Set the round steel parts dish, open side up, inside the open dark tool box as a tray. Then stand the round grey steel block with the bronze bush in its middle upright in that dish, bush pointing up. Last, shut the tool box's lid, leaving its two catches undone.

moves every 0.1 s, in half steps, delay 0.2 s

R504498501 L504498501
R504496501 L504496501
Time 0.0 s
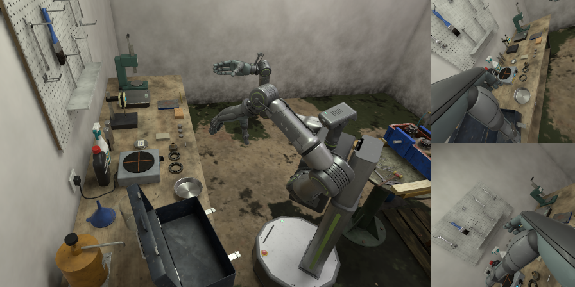C539 R520660608428505430430498572114t518487647i525624648m505625649r485625645l467623622e599740642 L523665465500600500583500444114t518513647i525376648m505376649r485375645l467377622e598653400

R504490501e498494499 L504490501e498490503
R504482501e498486499 L504482501e498482503
R504472501e498476499 L504470501e498470503
R504462501e498466499 L504460501e498460503
R504452501e498456499 L504450501e498450503
R503442502e498446499 L504442501e498442506
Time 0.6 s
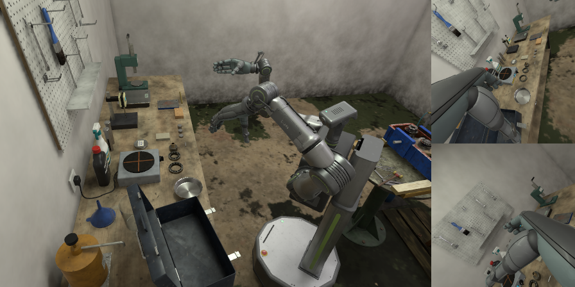C539 R520657608428505430430498572114t518487647i525624648m505625649r485625645l467623622e599738642 L523662465500600500583500444114t518513647i525376648m505376649r485375645l467377622e598651400

R503432502e498436499 L504434501e501436510
R504428501e498434499 L504430501e501434513
R504432501e498438499 L504434501e501436510
R504438501e498444499 L504438501e498440506
R504442501e498446499 L503440499e498442503
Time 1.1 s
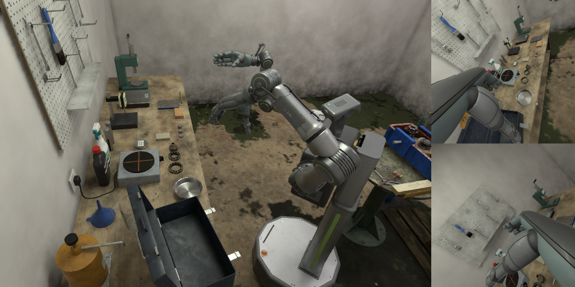C539 R520646608428505430430498572114t518487647i525624648m505625649r485625645l467623622e599727642 L523650465500600500583500444114t518513647i525376648m505376649r485375645l467377622e599640401

R504442501e498446499 L503440499e498440503
R504440501e498444499 L504440501e498440503
R504440501e498446499 L504442501e498440503
R504442501e498448499 L504444501e496442502
R504440501e498446499 L504440501e498440503
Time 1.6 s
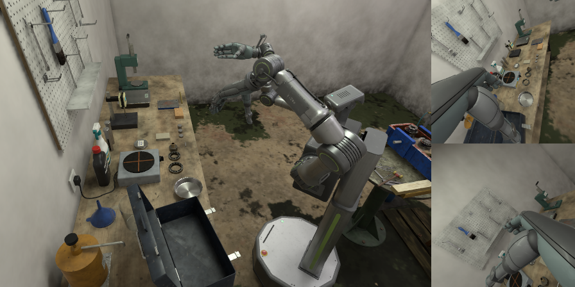C539 R520634608428505430430498572114t518487647i525624648m505625649r485625645l467623622e599715642 L523639465500600500583500444114t518513647i525376648m505376649r485375645l467377622e599629401

R504442501e498446499 L504440501e496440502
R504438501e498444499 L504438501e498438503
R504440501e498444499 L504440501e498438503
R504440501e498446499 L504442501e498440503
R504442501e498448499 L504442501e498442503
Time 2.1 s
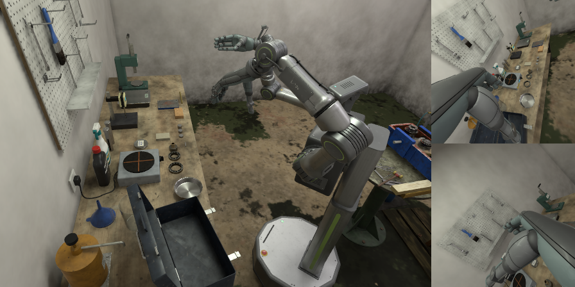C539 R520622608428505430430498572114t518487647i525624648m505625649r485625645l467623622e599702642 L523627465500600500583500444114t518513647i525376648m505376649r485375645l467377622e599615401

R504444501e498448499 L504444501e498442503
R504444501e498448499 L504444501e498442503
R504442501e498446499 L504440501e498440506
R504442501e498446499 L504440501e497440505
R504440501e498444499 L504438501e498438506
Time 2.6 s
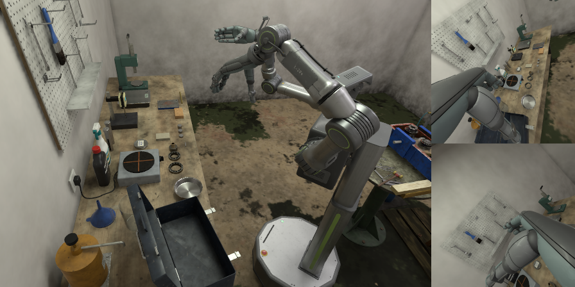C539 R520611608428505430430498572114t518487647i525624648m505625649r485625645l467623622e599691642 L523616465500600500583500444114t518513647i525376648m505376649r485375645l467377622e599605401

R504442501e498446499 L504442501e496440502
R504440501e498446499 L504442501e496440502
R504440501e498446499 L504442501e496440502
R504438501e498444499 L504438501e497438505
R504438501e498442499 L504438501e498438506
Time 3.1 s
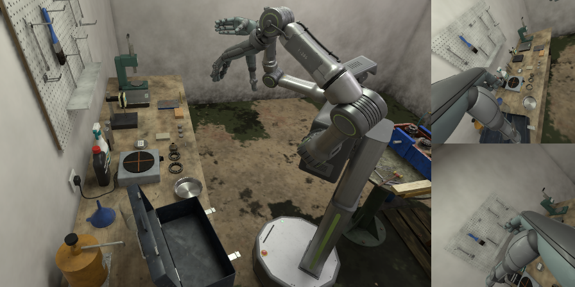C539 R520600608428505430430498572114t518487647i525624648m505625649r485625645l467623622e599680642 L523605465500600500583500444114t518513647i525376648m505376649r485375645l467377622e599594401

R506440502e498444499 L506440502e498440506
R506442502e500446500 L506442502e498442503
R506442502e498448499 L506442502e498442503
R504442501e498446499 L504442501e498440503
R504442501e498446499 L504442501e496440502
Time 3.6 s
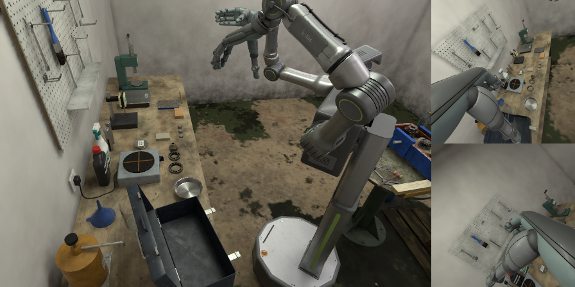C539 R520590608428505430430498572114t518487647i525624648m505625649r485625645l467623622e599671642 L523595465500600500583500444114t518513647i525376648m505376649r485375645l467377622e599585401

R504446501e499450497 L504446501e494442498
R504452501e499458497 L504452501e492446494
R504462501e499466497 L504462501e493456496
R504474501 L504472501e496468499
R504484501
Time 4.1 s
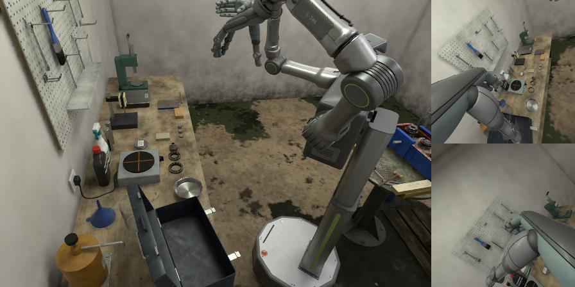C539 R520580608428505430430498572114t518487647i525624648m505625649r485625645l467623622e599661642 L523585465500600500583500444114t518513647i525376648m505376649r485375645l467377622e599574400

L504490501
hold
hold
hold
hold
Lt500504499i500495498m500498499
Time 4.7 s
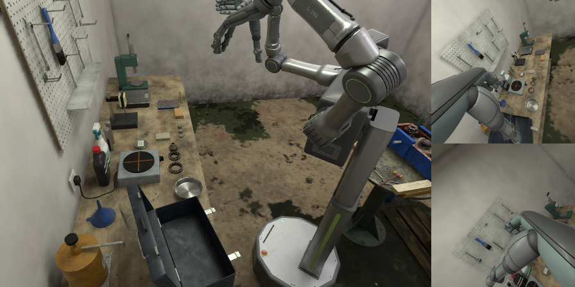C539 R520578608428505430430498572114t518487647i525624648m505625649r485625645l467623622e599658642 L523582465500600500583500444114t518513647i525376648m505376649r485375645l467377622e598570400

Lt499513494i500486493m500490494r500495497l500498499
Lt498522488i500476485m500481488r500489493l499492495
Lt501525482i500476482m500475481r500479486l498482486
Lt502519484i500482482m500482485r500478484l498480482
Lm500492492r500486488l498481481
Lt499504495m500495495r500494493
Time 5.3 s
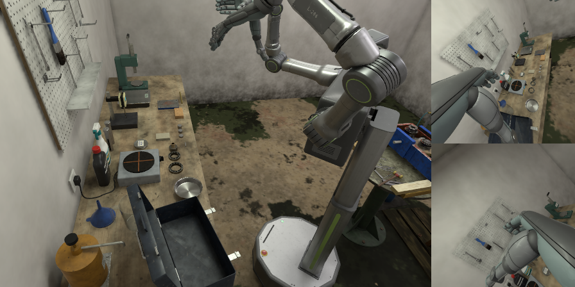C539 R520578608428505430430498572114t518487647i525624648m505625649r485625645l467623622e599657642 L523582465500600500583500444114t518540630i525351631m505351631r485355632l465361611e598570400

Lt499501498i500498498m500496497r500494494
L504500501499500502500l499497496
L499510502494502506500
L492526502485506512500
L480552501472514520500
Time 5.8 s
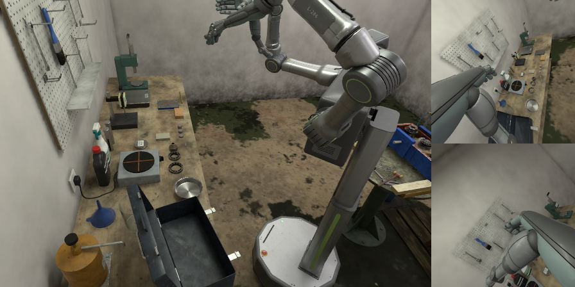C539 R520577608428505430430498572114t518487647i525624648m505625649r485625645l467623622e599657642 L523582465500600500583500444114t518544625i525346625m505345626r485345622l463351599e598570400

L466578501462522528500
L454598500453530534500
L444612501448536535500
L440622503448542535500
L435630507449546533500
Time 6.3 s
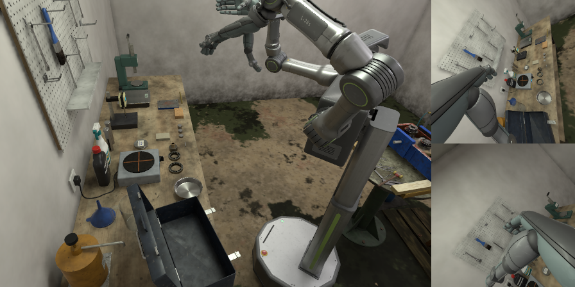C539 R520577608428505430430498572114t518487647i525624648m505625649r485625645l467623622e599657642 L514597464481595477574498433114t518544625i525346625m505345626r485345622l463351599e595573397

L433636513454550529500
L434640519460552526500
L437642525467554524500
L438644531475552519500
L442646536482550517500
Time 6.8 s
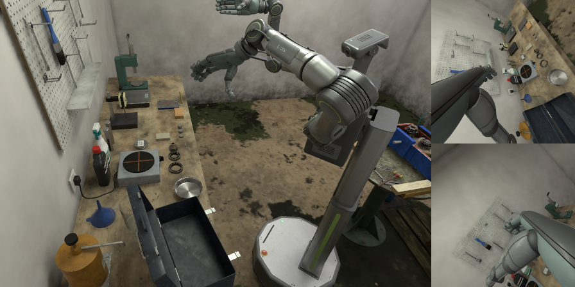C539 R520577608428505430430498572114t518487647i525624648m505625649r485625645l467623622e599657642 L501620465456581460553488416114t518544625i525346625m505345626r485345622l463351599e583580393

L448646537489546512500
L454648539497540508500
L459648540504536505500
L461646536509528501500
L466642533513522499500
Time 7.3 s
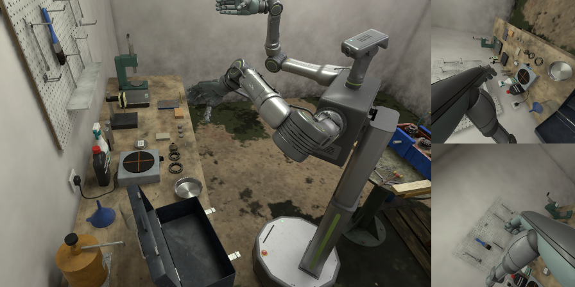C539 R520577608428505430430498572114t518487647i525624648m505625649r485625645l467623622e599657642 L487651473437572471524483405114t518544625i525346625m505345626r485345622l463351599e554610385

L470642530518516495500
L472646527522512493500
L473652525525506488500
L474656521527500485500
L478656522529494481500
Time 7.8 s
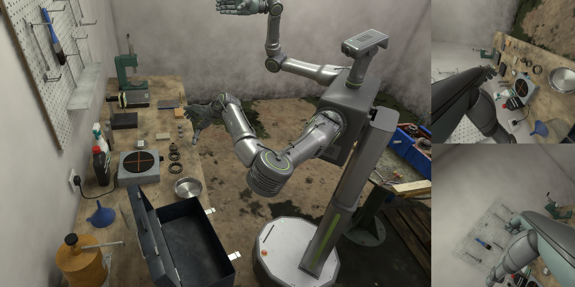C539 R520577608428505430430498572114t518487647i525624648m505625649r485625645l467623622e599657642 L480677480436576485513491401114t518544625i525346625m505345626r485345622l463351599e544635383

L480656518529490479500
L487658520531488475500
L489658519531484472500
L494658520530482470500
L495658521531480468500
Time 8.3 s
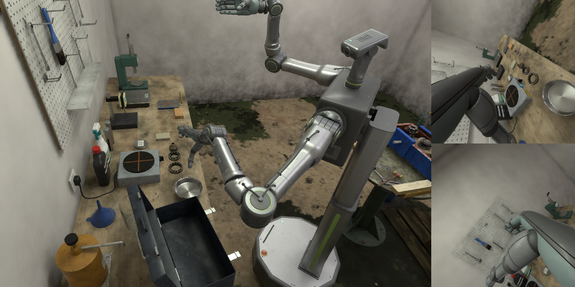C539 R520577608428505430430498572114t518487647i525624648m505625649r485625645l467623622e599657642 L476708484448585498518509402114t518544625i525346625m505345626r485345622l463351599e542674384

L500654524532480466500
L503648528532478466500
L505626525528480469500
L506596523522484474500
L506562516514490483500
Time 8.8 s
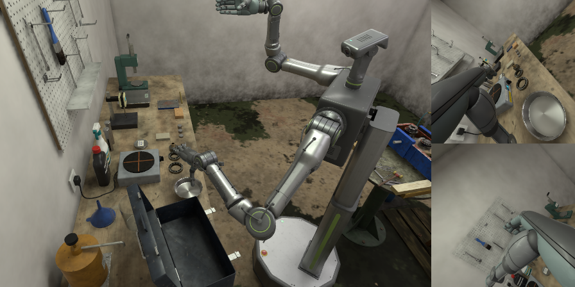C539 R520577608428505430430498572114t518487647i525624648m505625649r485625645l467623622e599657642 L475739489467594512534524409114t518544625i525346625m505345626r485345622l463351599e550707392

hold
hold
hold
hold
hold
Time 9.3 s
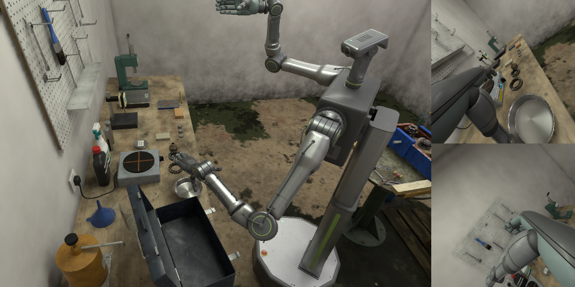C539 R520577608428505430430498572114t518487647i525624648m505625649r485625645l467623622e599657642 L476750492476595518542527413114t518544625i525346625m505345626r485345622l463351599e555719398

hold
hold
L504494501
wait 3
L504498501m500501500r500501500l500501502
L504510501494500498500r500503503
L503528502487500494500t500497503i500502502m500502501
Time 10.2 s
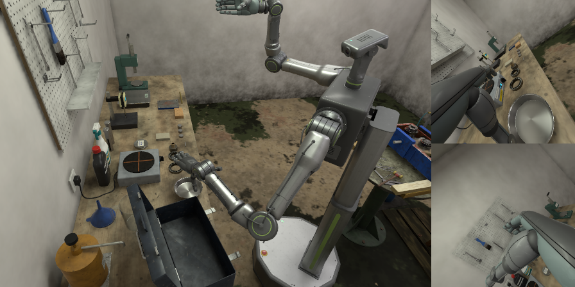C539 R520577608428505430430498572114t518487647i525624648m505625649r485625645l467623622e599657642 L476750492476595518542527413114t518544625i525346625m505345626r485345622l463351599e555719398

L502556504478498490500t500498501r500500501
L503578507470498484500t500498502i500501501m500500501r500500501
L503592507467498485500t500494504i500504502m500502501
L504594508468500486500t500499501i500501501m500499500
L504582505478500490500t500496503i500503502m500501501r500501500
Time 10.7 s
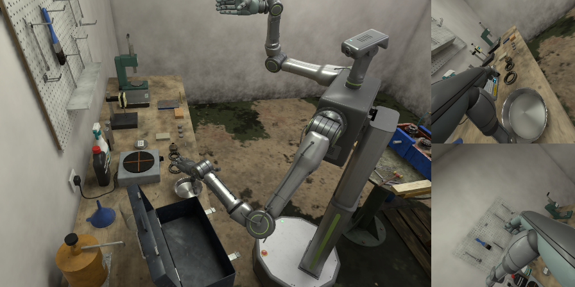C539 R520577608428505430430498572114t518487647i525624648m505625649r485625645l467623622e599657642 L476759492481598507544515411114t518541627i525347627m505347627r485347624l463352601e554724404

L505566503486500493500t500502498i500499500
L504552501492500497500
L506542499
L503528499
L503516499
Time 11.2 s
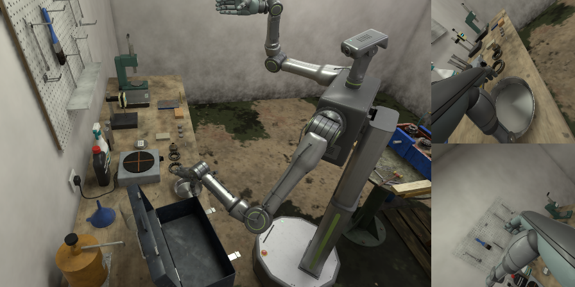C539 R520577608428505430430498572114t518487647i525624648m505625649r485625645l467623622e599657642 L476774492488599494544500410114t518540628i525349628m505348628r485348625l463352601e555733416

hold
hold
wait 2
Lt500497503i500503503m500503503r500503503l501502503
Lt500494507i500507506m500507506r500507506l502505506
Lt500490509i500510509m500510509r500510509l503508508
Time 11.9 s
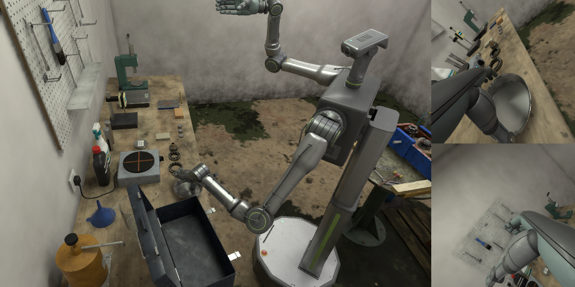C539 R520577608428505430430498572114t518487647i525624648m505625649r485625645l467623622e599657642 L477777492487599494544500410114t518540628i525349628m505348628r485348624l463352601e557735418

Lt500488509i500511509m500511509r500511509l502509509
Lt500492506i500511509m500511509r500511509l501509509
Lt501502500i500504503m500511508r500511508l500509508
Lt501506494i500500498m500511507r500511507l500510508
Lt500502498i500507503m500500499r500504503l500505503
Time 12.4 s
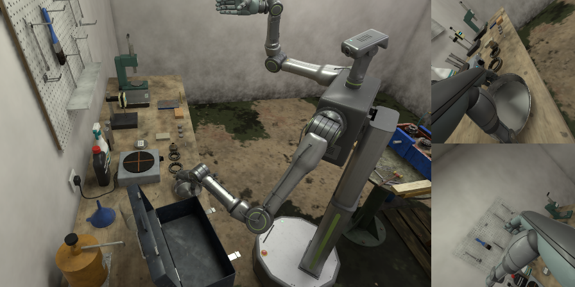C539 R520577608428505430430498572114t518487647i525624648m505625649r485625645l467623622e599657642 L477777492487599494544500410114t517530637i525359639m505362641r485362637l466364613e557735418

Lt500491504i500510505m500500498
Lt500481510i500515507m500502498
Lt501481508i500515505m500505500
Lt501483507i500518507m500508503r500501500
Lt501480506i499519507m500507503r500504502l499500500
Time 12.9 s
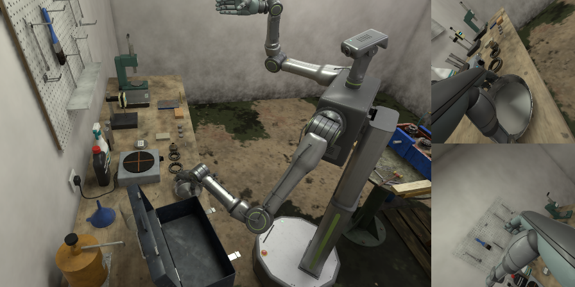C539 R520577608428505430430498572114t518487647i525624648m505625649r485625645l467623622e599657642 L476777492487599494544500410114t518529638i525364641m505367643r485368642l467375621e557735418

Li499520508r500505502l499501501
Lt499481505
Li499522508m501507502
Lt498484505i499522508m501508502r500504501
Lt498485504i499521508
